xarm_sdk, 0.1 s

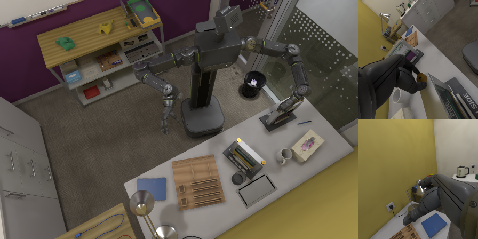R 562 -402 1296, 80 28 -53, 47 -84 27, 81, tips 13 -10 103, 18 89 104, 3 90 105, -11 90 102, -24 88 86. L 468 377 988, 0 0 -100, -31 95 0, 10, tips 14 -24 104, 13 -56 105, 6 -37 53, -8 -36 47, -18 -35 43. Base. Camera 993 -452 2291, -43 8 -90, 23 97 -2
right.set_servo_cartesian([561.6, -401.9, 1296.5, 153.3, -53.8, 51.3])
right.set_gripper_position(850)
right.move_thumb(12.6, -10.4, 103.3)
right.move_index(17.7, 89.0, 104.3)
right.move_middle(3.3, 89.6, 105.3)
right.move_ring(-10.5, 89.9, 102.2)
right.move_little(-23.6, 87.9, 85.7)
left.set_servo_cartesian([467.7, 376.7, 987.9, -179.8, -0.2, -161.8])
left.set_gripper_position(108)
left.move_thumb(14.1, -23.8, 103.9)
left.move_index(12.7, -55.8, 104.8)
left.move_middle(5.6, -37.4, 52.7)
left.move_ring(-8.3, -35.8, 47.0)
left.move_little(-18.0, -34.7, 42.8)
base.move(0.0, 0.0, 0.0)

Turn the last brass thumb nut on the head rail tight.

right.set_servo_cartesian([561.8, -401.9, 1296.4, 153.4, -53.8, 51.3])
left.set_servo_cartesian([468.9, 376.8, 988.2, -179.8, -0.2, -160.8])
left.set_gripper_position(0)
left.move_thumb(14.1, -30.9, 101.9)
left.move_index(13.6, -48.9, 102.8)
left.move_middle(5.5, -36.9, 53.3)
left.move_ring(-8.5, -35.7, 46.9)
left.move_little(-17.5, -33.9, 43.5)
base.move(0.1, -0.2, 0.0)
